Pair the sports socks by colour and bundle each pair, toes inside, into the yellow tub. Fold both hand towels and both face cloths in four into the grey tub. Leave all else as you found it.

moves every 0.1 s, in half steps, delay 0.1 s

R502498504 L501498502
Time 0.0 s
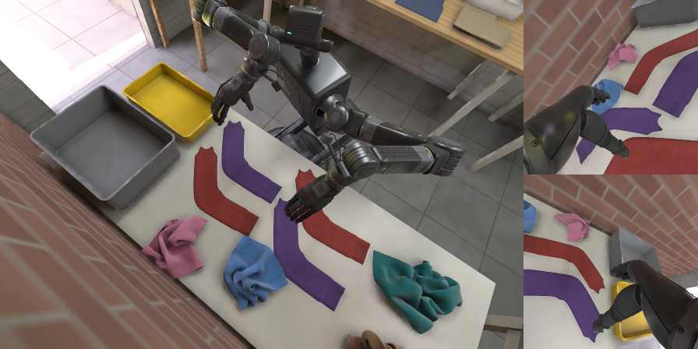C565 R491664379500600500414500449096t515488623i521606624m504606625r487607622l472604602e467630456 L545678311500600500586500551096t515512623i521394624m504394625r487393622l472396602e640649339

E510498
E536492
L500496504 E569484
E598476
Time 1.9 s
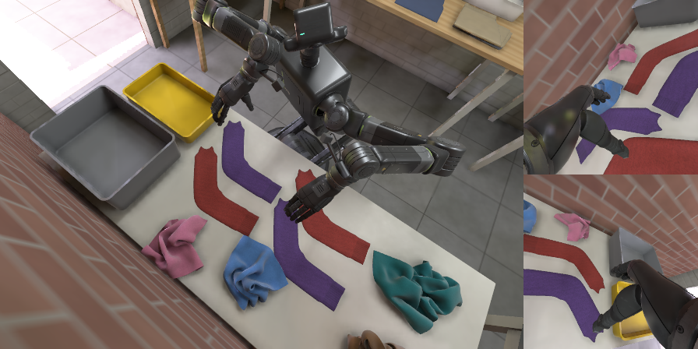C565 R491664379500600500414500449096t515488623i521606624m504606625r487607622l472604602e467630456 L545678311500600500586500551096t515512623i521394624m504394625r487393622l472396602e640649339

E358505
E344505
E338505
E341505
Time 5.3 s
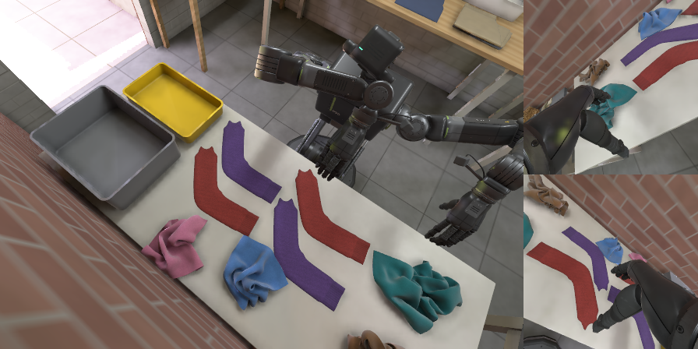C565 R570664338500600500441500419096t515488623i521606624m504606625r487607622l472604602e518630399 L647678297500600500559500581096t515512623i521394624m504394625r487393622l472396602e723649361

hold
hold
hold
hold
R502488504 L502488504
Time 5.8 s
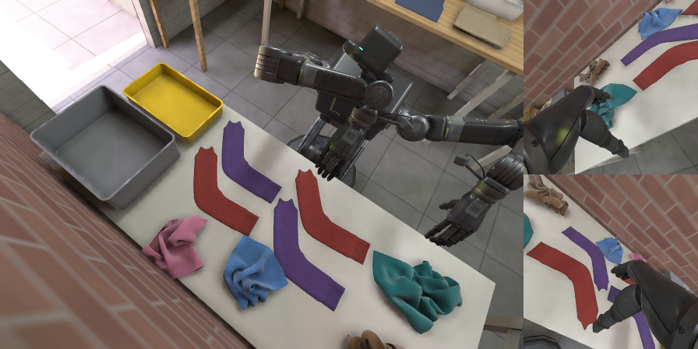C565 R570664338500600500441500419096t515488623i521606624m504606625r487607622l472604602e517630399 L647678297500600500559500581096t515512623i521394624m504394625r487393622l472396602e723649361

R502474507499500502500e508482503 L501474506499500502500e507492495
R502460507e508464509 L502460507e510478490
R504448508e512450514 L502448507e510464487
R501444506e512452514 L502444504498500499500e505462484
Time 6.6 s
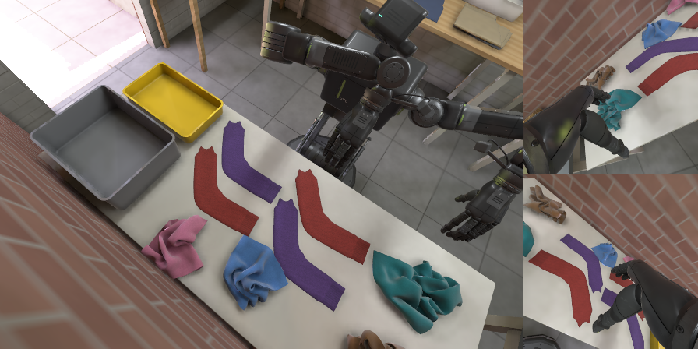C565 R570647339499600500441500419096t515488623i521606624m504606625r487607622l472604602e521616404 L647661298500600499559501581096t515512623i521394624m504394625r487393622l472396602e725639357

R499458502497500500500e508460509 L498458503e505468491
R499458502e508458509 L499458502e503466492
R499456502500500500500e510456510 L497454500e502466491
R499460502e511458509 L497456500e500468490
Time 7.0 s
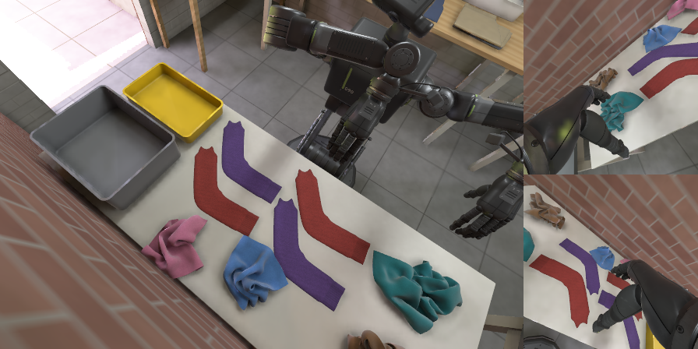C565 R570639339499600499441499419096t515488623i521606624m504606625r487607622l472604602e522607406 L647653298500600499559501581096t515512623i521394624m504394625r487393622l472396602e726632355

R497460500e509460507 L497458500e501470493
R497462500e508462506 L497462500500500500500e501468493
R497460500e508460506 L497460500e501464493
R497464500501500498500e506460505 L497464500e501464496
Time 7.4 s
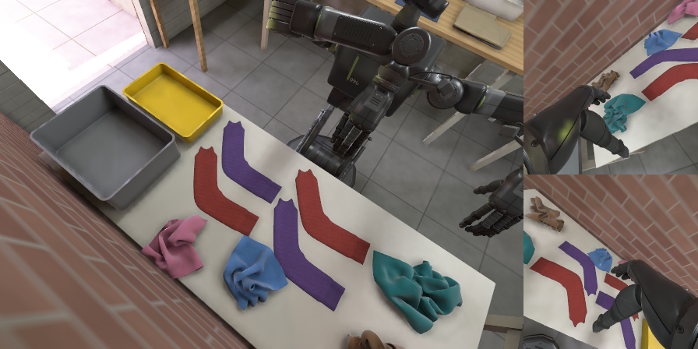C565 R570631338499600500442499419096t515488623i521606624m504606625r487607622l472604602e524599408 L647644298500600499559501581096t515512623i521394624m504394625r487393622l472396602e726625354

R497476500e503468502 L497474500501500498500e501472496
R497490500
R497498500 L496496499
hold
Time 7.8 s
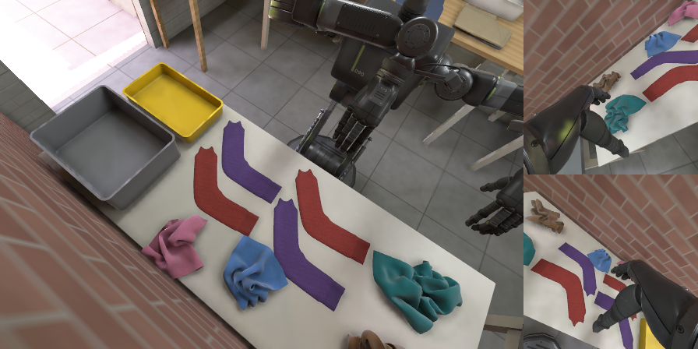C565 R570627338500600500442500419096t515488623i521606624m504606625r487607622l472604602e524592409 L647641298500600500559500581096t515512623i521394624m504394625r487393622l472396602e726618353

hold
hold
E501501
E513508
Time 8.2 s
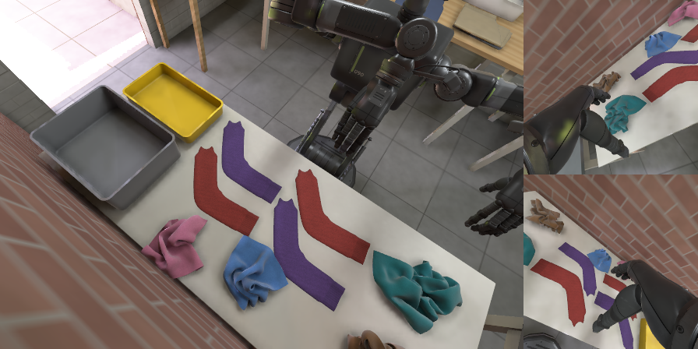C565 R570627338500600500441500419096t515488623i521606624m504606625r487607622l472604602e524593409 L647640297500600500559500581096t515512623i521394624m504394625r487393622l472396602e726618353

E535521
L499498502 E554533
E557535
E541525
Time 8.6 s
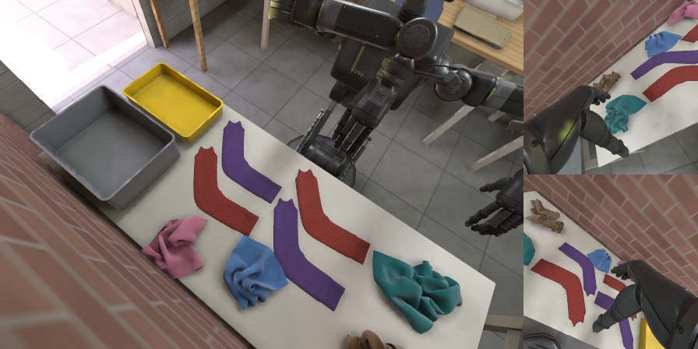C565 R570627338500600500441500419096t515488623i521606624m504606625r487607622l472604602e524593409 L647641297500600500559500581096t515512623i521394624m504394625r487393622l472396602e726618353

hold
hold
hold
hold
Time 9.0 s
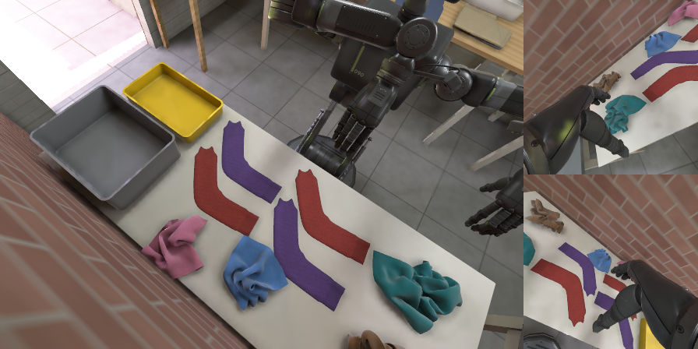C565 R570627338500600500441500419096t515488623i521606624m504606625r487607622l472604602e524593409 L647640298500600500559500581096t515512623i521394624m504394625r487393622l472396602e726618353

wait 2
B502500500
B510502499
B525504498
B538506498
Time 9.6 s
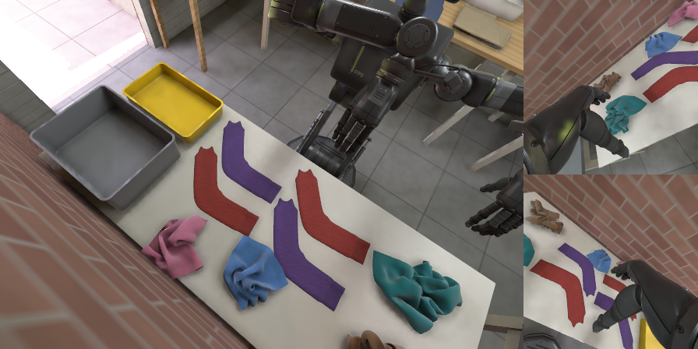C565 R569626337500600500441500419096t515488623i521606624m504606625r487607622l472604602e524593408 L646640296500600499559501581096t515512623i521394624m504394625r487393622l472396602e725618351

R489506486 B543507498
B538506498
B524504498
hold
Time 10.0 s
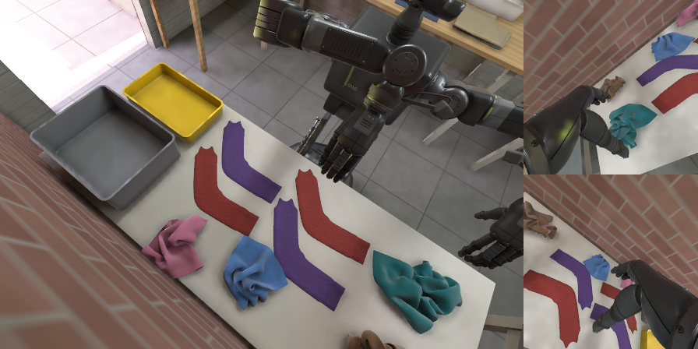C565 R559628319500600501441501419096t515488623i521606624m504606625r487607622l472604602e516593394 L636642278501600501559499580096t515512623i521394624m504394625r487393622l472396602e717618336

hold
hold
hold
hold
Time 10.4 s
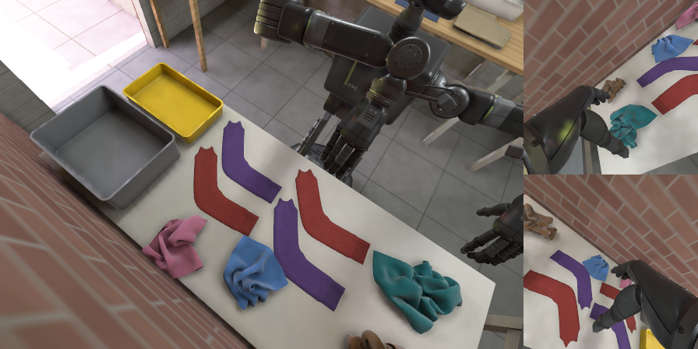C565 R561626323499600500441499419096t515488623i521606624m504606625r487607622l472604602e515592393 L637639281500600499559501580096t515512623i521394624m504394625r487393622l472396602e716619335

hold
hold
hold
hold
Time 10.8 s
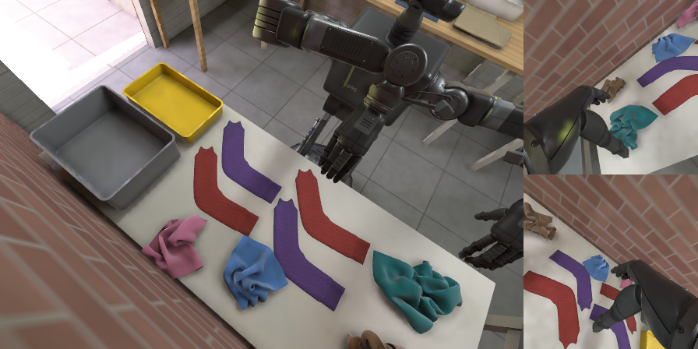C565 R560627320500600501441500419096t515488623i521606624m504606625r487607622l472604602e515593392 L636641279500600500559500580096t515512623i521394624m504394625r487393622l472396602e716618334

hold
hold
L498500497
L500502490501502502500
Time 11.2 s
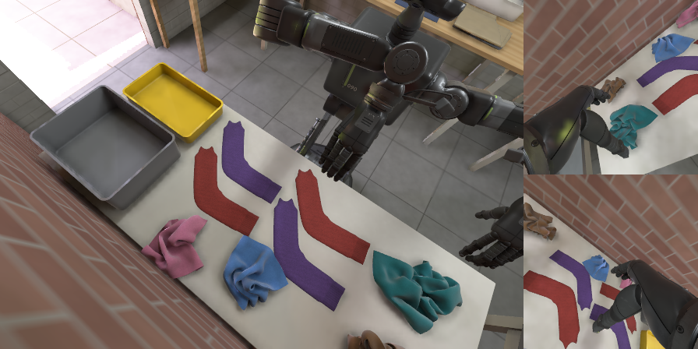C565 R560627321500600500441500419096t515488623i521606624m504606625r487607622l472604602e515593392 L637640280500600500559500580096t515512623i521394624m504394625r487393622l472396602e716618334

L504508482504506505500
L507516469505508506500
L506526459506512508500e490556475
L502536450507516509500e485570468
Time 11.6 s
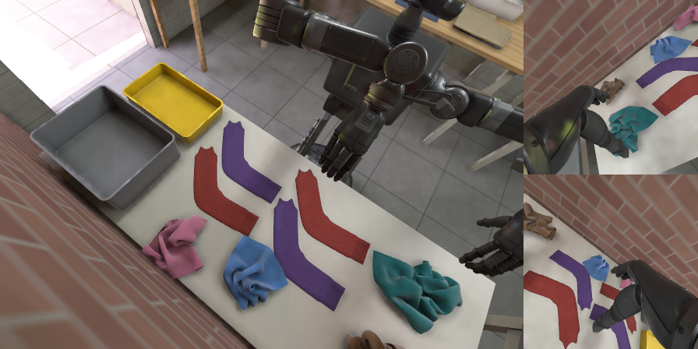C565 R560627321500600500441500419096t515488623i521606624m504606625r487607622l472604602e515593392 L638643275497600503563500578096t515512623i521394624m504394625r487393622l472396602e716623332

L493548445507520509500e475578461
L482562441507524509500e464578457
L466574443507530509500e452576454
L447580448505536509500e434576448
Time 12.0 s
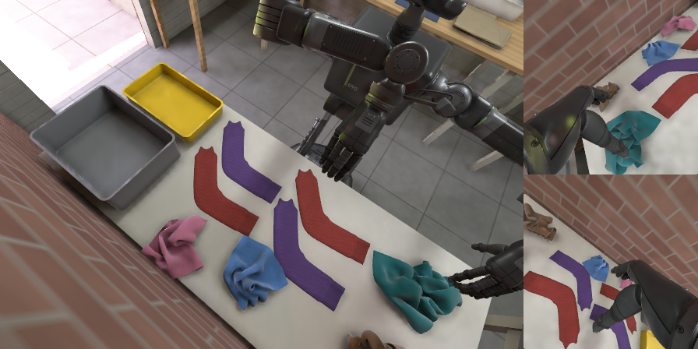C565 R560627321500600500441500419096t515488623i521606624m504606625r487607622l472604602e515592392 L636655263490599510574501567096t515512623i521394624m504394625r487393622l472396602e710638324

L429582454503540508500e421566447
L409586462501544507500e408558447
L395580473497548502500e399542449
L384572484493550501500e392530452
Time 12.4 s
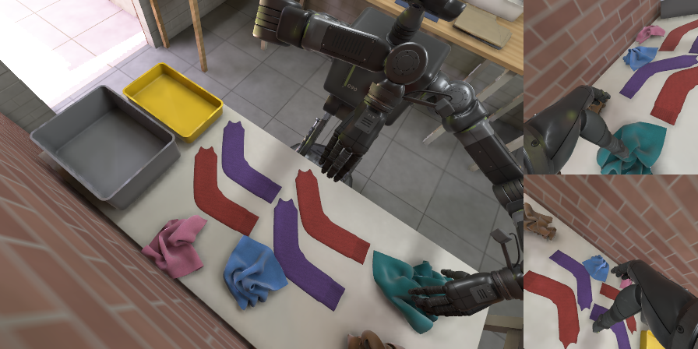C565 R560627321500600500441500419096t515488623i521606624m504606625r487607622l472604602e515593392 L620673253489598516591504541096t515512623i521394624m504394625r487393622l472396602e694653313

L379558495490550500500e390520459
L380546502487550500500e389510468
L388534509484546499500e396498474
L399524513483542498500e406488480
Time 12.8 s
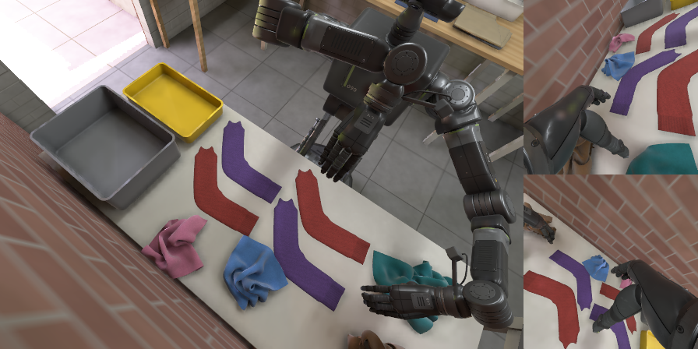C565 R560627321500600500441500419096t515488623i521606624m504606625r487607622l472604602e515593392 L596685251495599512600505506096t515512623i521394624m504394625r487393622l472396602e671657303

L414516514485538497500e416486487
L429508512488532497500e427484491
L445502510489524499500e444486496
L463498508490516497500e462490499
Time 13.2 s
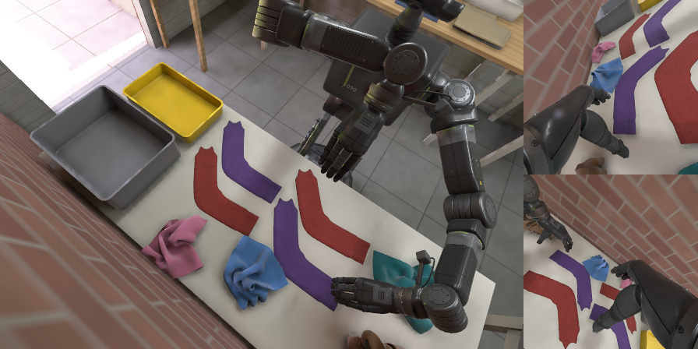C565 R560627321500600500441500419096t515488623i521606624m504606625r487607622l472604602e515593392 L579689252499600504598502480096t515512623i521394624m504394625r487393622l472396602e653654300

L479496506494510499500e477492500
L492498506497504500500
hold
hold
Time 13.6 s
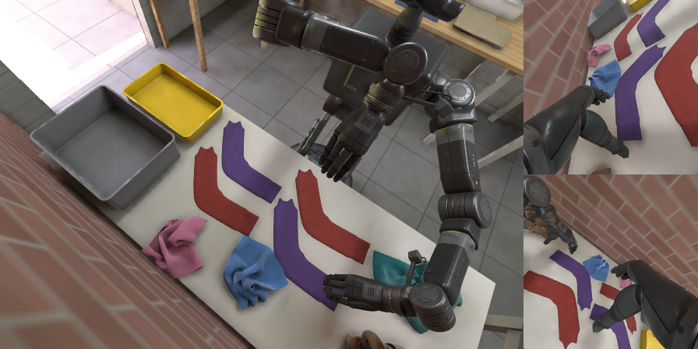C565 R560627321500600500441500419096t515488623i521606624m504606625r487607622l472604602e515593392 L575689253500600500596500473096t515512623i521394624m504394625r487393622l472396602e648653299

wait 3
L500496503
L499494506
hold
hold
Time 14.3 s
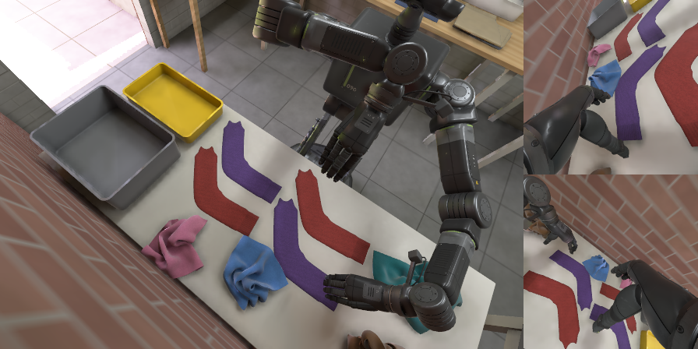C565 R560627321500600500441500419096t515488623i521606624m504606625r487607622l472604602e515593392 L575689253500600500596500474096t515512623i521394624m504394625r487393622l472396602e648653299

hold
hold
R507502502501500494500
R516510501500500487500
R527516499500500477500e492516493
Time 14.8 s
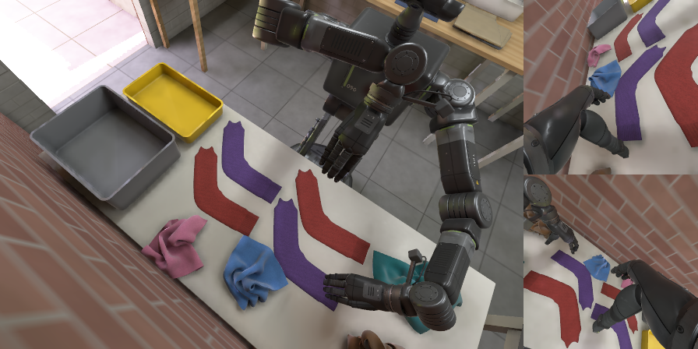C565 R561627321503600501441502419096t515488623i521606624m504606625r487607622l472604602e515593392 L575689253500600500596500474096t515512623i521394624m504394625r487393622l472396602e648653299

R537522499500500467500e488520494
R550524499501502456500e487526493
R561526501504504446500e484536489 L500498503
R572520502506506437500e483542488
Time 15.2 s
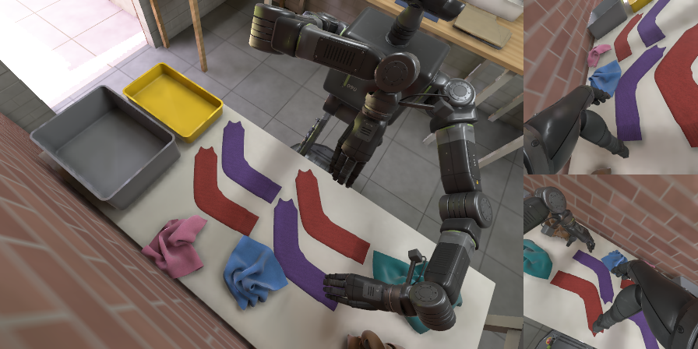C565 R571632320528596502443518420096t515488623i521606624m504606625r487607622l472604602e513597391 L575689253500600500596500474096t515512623i521394624m504394625r487393622l472396602e648653299

R582512505511510426500e480550488
R587502508516516416500e479560486
R587486508520520408500e479562489
R582466507528524399500e475570491
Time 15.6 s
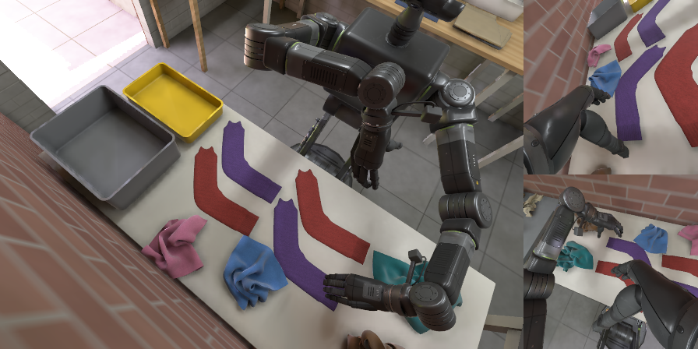C565 R590633321574567506456555429096t515488623i521606624m504606625r487607622l472604602e509607388 L575689253500600500596500474096t515512623i521394624m504394625r487393622l472396602e648653299

R568448503538528392500e477580493
R549430498547532388500e479584496
R526420488557534385500e482588499
R500410480565532381500e485584504
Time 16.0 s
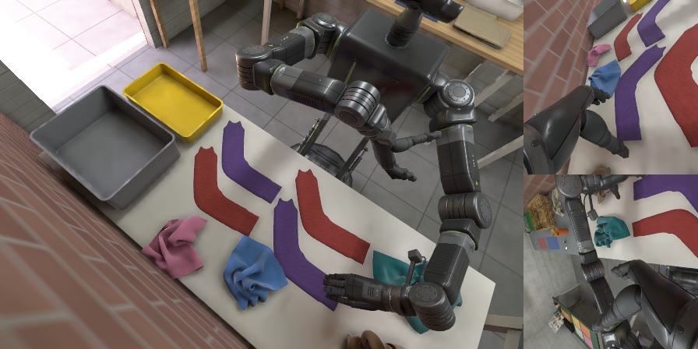C565 R604619320600496496502591457096t515488623i521606624m504606625r487607622l472604602e504622387 L575689253500600500596500474096t515512623i521394624m504394625r487393622l472396602e648653299

R475416471570528382500e486588508
R455420464570524385500e492578509
R442432461571520389500e496572508
R434448460570518395500e501564507
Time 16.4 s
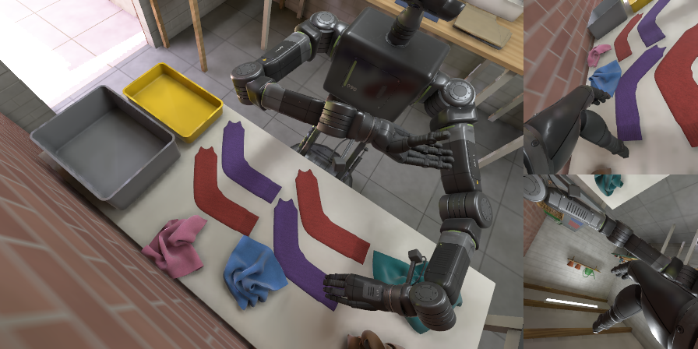C565 R597600312565436459569572496096t515488623i521606624m504606625r487607622l472604602e502638388 L575689253500600500596500474096t515512623i521394624m504394625r487393622l472396602e648652299

R428468460571516396500e502558506
R425492459571514399500
R422520459572512404500
R424542461573512408500
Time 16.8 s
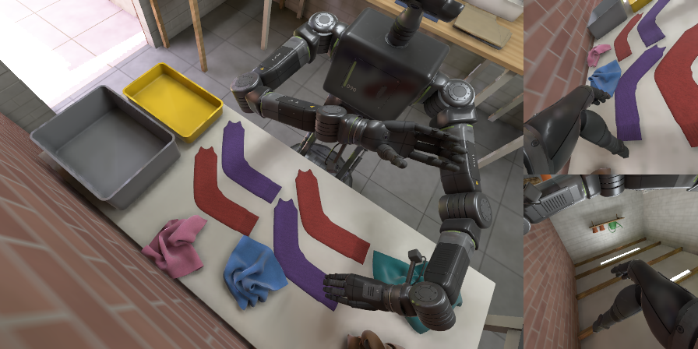C565 R581596300511443419599506509096t515488623i521606624m504606625r487607622l472604602e502649390 L575689253500600500596500474096t515512623i521394624m504394625r487393622l472396602e648653299

R426568464575512411500e507550509
R434590470575514417500e510550510
R440608478574516422500e507542512
R447616491573518431500e501530514
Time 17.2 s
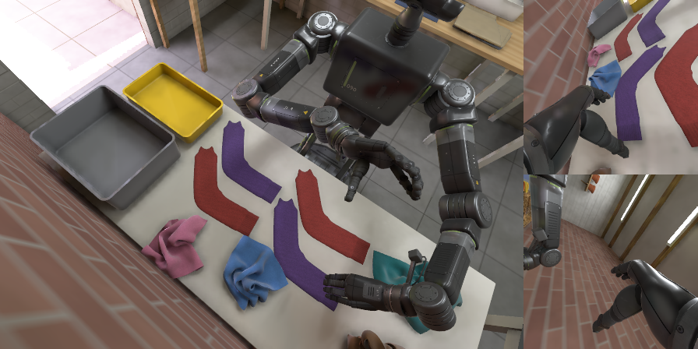C565 R565614291482498402584448486096t515488623i521606624m504606625r487607622l472604602e503659392 L575689253500600500596500474096t515512623i521394624m504394625r487393622l472396602e648653299

R452626504575520437500e498524514
R461626518572520446500e495520514
R469626529569520452500e495518514
R474620538566520458500e495514514
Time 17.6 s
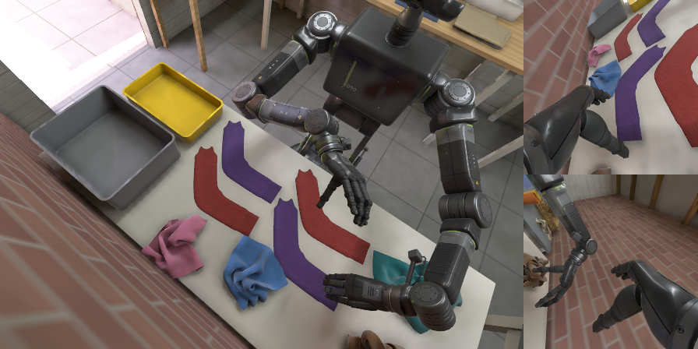C565 R556643293481556419553437444096t515488623i521606624m504606625r487607622l472604602e502665395 L575689253500600500596500474096t515512623i521394624m504394625r487393622l472396602e648653299

R476614547566522464500e495510514
R473606554562522469500e492508516
R469602557560522473500e489508519
R463592557554520478500e488504520
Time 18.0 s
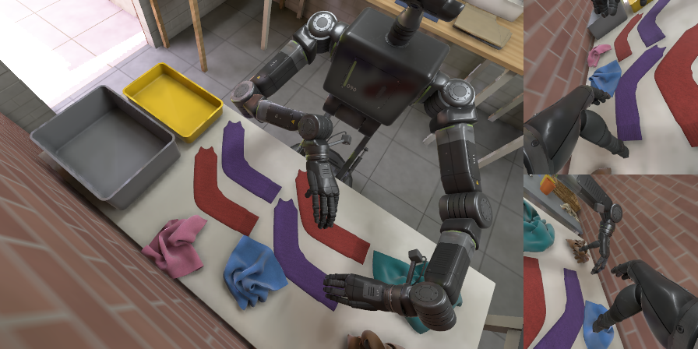C565 R550668304490589456528461413096t515488623i521606624m504606625r487607622l472604602e501668399 L575689253500600500596500474096t515512623i521394624m504394625r487393622l472396602e648653299

R462576552548518483500
R464562548542516485500
R469546539534514489500
R476534531525510493500
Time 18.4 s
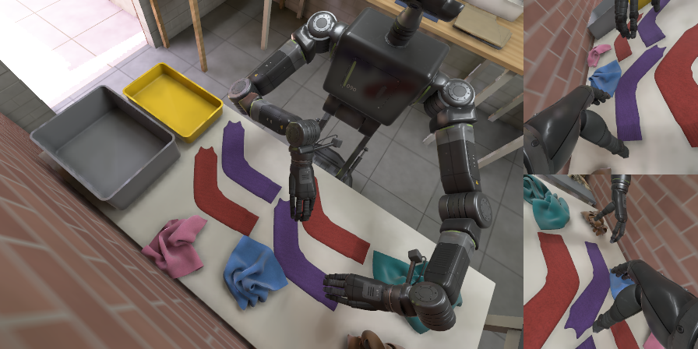C565 R543684315498599489513490401096t515488623i521606624m504606625r487607622l472604602e498669403 L575689253500600500596500474096t515512623i521394624m504394625r487393622l472396602e648653299

R484522522516508495500e493494508
R491512515509504498500
hold
hold
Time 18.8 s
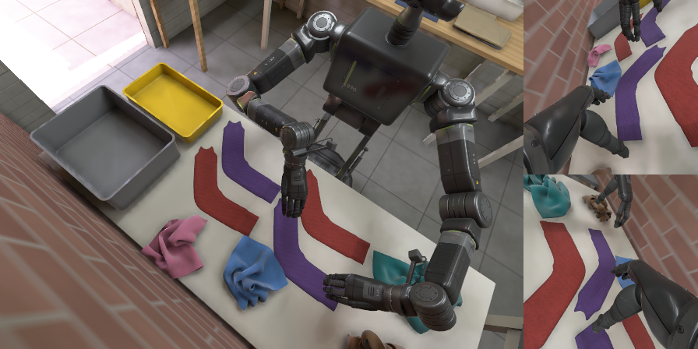C565 R540689319500600500508500400096t515488623i521606624m504606625r487607622l472604602e497668405 L575689253500600500596500474096t515512623i521394624m504394625r487393622l472396602e648653299

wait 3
R500496503
R498494504
hold
hold
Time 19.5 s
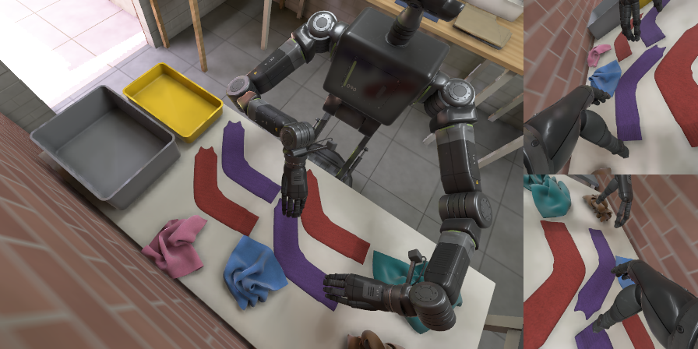C565 R540689319500600500509500400096t515488623i521606624m504606625r487607622l472604602e497668405 L575689253500600500596500474096t515512623i521394624m504394625r487393622l472396602e648653299

hold
R500510500500502500500t500503501i500497501m500497500r500497500l500498501 L497508500t500497501i500503501m500503500r500503500l500502501
R498522497500504500500t500507502m500498500r500494500l500496502 L496520498500502500500t500493502m500502500r500506500l500504502
R498528494500504500500t500502500i500499500m500498500r500498500l500499500 L493526498t500498500i500501500m500502500r500502500l500501500
R496526495500504500500t500505500i500495500m500495500r500495500l500499501 L493526498498502501500t500495500i500505500m500505500r500505500l500501501
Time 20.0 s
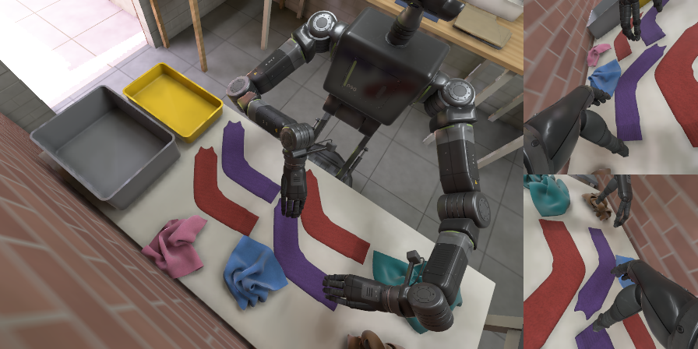C565 R540691319500600500507500400096t515491624i521603625m504604625r488603622l472602603e497669405 L574691252500600500596500473096t515509624i521397625m504396625r488396622l472398603e647653299

R498524497499504498500t500504500i500494500r500495500 L493524498498502501500t500496500i500506500r500505500
R498524497499504498500t500506500i500494500m500495500l500497502 L496524498t500494500i500506500m500505500l500503502
R498524497500504500500t500505500i500495500m500495500r500495500l501493503 L494522499500502500500t500495500i500505500m500505500r500505500l501507503
R498524497500504500500t500505500i500494500m500495500r500495500l500496502 L494522499t500495500i500506500m500505500r500505500l500504502
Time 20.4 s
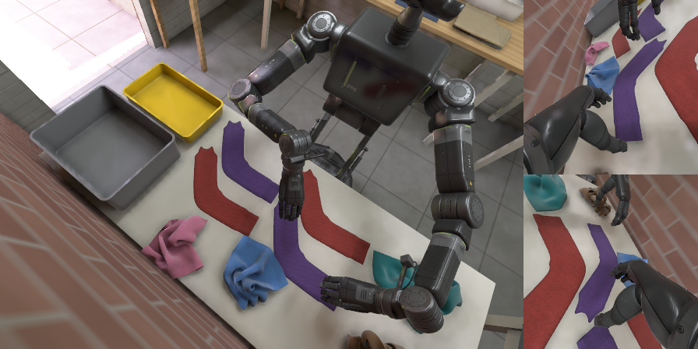C565 R539697317500600500504500400086t515497624i521597625m504599625r488598622l472601604e498672406 L573697251500600500596500472086t515503624i521403625m504401625r488402622l472399604e645655300

R498522497500504500500t500505500i500495500m500495500r500495500l500494503 L494520499499502498500t500495500i500505500m500505500r500505500l500503501
R498522497500504500500t500506500i500494500m500495500r500495500l500498501 L496520498499502498500t500494500i500506500m500505500r500505500l500502501
R499522498t500505500i500495500m500495500r500495500l500497501 L494520499t500495500i500505500m500505500r500505500l500507503
R497520500498502501500t500506500i500494500m500495500r500495500l500497501 L497520500500502500500t500495500i500506500m500505500r500505500l500509502
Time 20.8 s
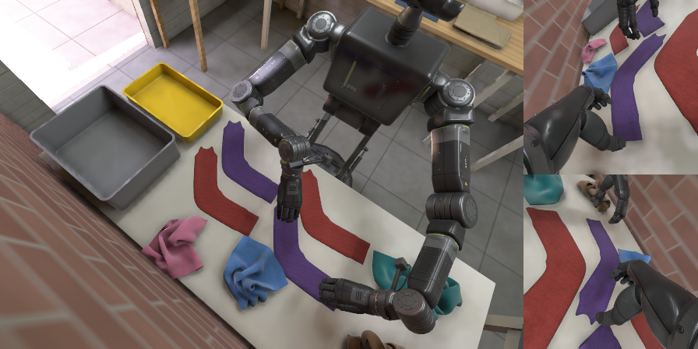C565 R539702316500600501502501400073t515503624i521590625m504593625r488592622l472594607e500674406 L572702250500600500596500470073t515497624i521410625m504407625r488408622l472405607e641656300

R497520500498502501500t500505500i500495500m500495500r500495500l500495502 L497520500t500495500i500505500m500505500r500505500l500507502
R497520500500502500500t500505500i500494500m500495500r500495500l500491501 L497520502t500495500i500506500m500505500r500505500l500504500
R499520498500502500500t500505500m500495500r500495500l501493501 L497518502t500495500m500505500r500505500l500504500
R500518500t500505500i500495500m500495500r500495500 L498516501498500501500t500495500i500505500m500505500r500505500l500505500
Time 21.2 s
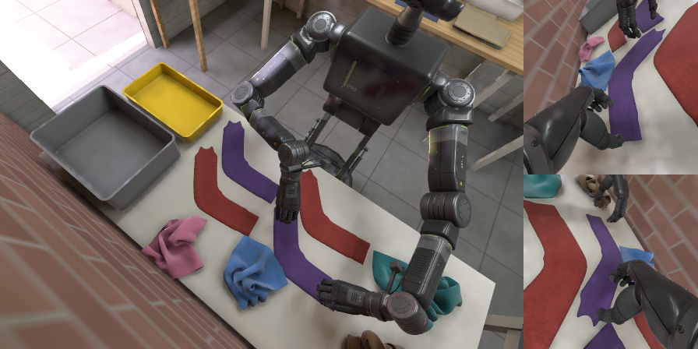C565 R538707315500600500500500400060t515510624i521583625m504587625r488585622l472588610e501677407 L571707250500600500595500469060t515491624i521417625m504413625r488415622l472414609e638657301

R501518502t500504500i500496500m500495500r500495500l500496500 L498516501t500496500i500504500m500505500r500505500l500505500
R500516503t500504500m500495500r500495500 L500516503t500496500m500505500r500505500
R498516501i500498500m500495500 L500516503m500505500
R498516501t500506500i500496500m500499500l500499500 L500514503t500492500i500504500m500502500
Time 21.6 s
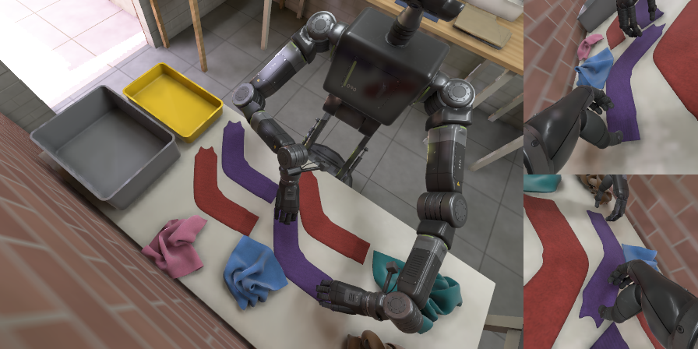C565 R538711315500600500500500400049t515515624i521578625m504580625r488579622l473581610e501678407 L571711249500600500595500469049t515485624i521422625m504420625r488421622l472420609e637659302

R500516503t500501500i500499500m500498500 L500514503t500499500i500501500m500502500
R501514504t500506500i500497500m500498500 L501514502t500494500i500503500m500502500
R500514503t500498500i500502500m500499500 L501514502t500503500i500499500m500501500
R500514503 L500512503
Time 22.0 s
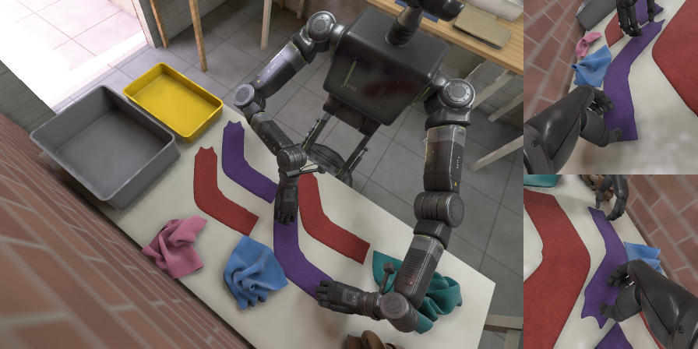C565 R538714315500600500500500400042t515519624i521575625m504577625r488577622l472580610e502680408 L571714249500600500595500469042t515481624i521425625m504423625r488423622l472420609e636660302

R501512502 L501512504i500498500
R500510503 L501510504
R500506503 L500506503
hold
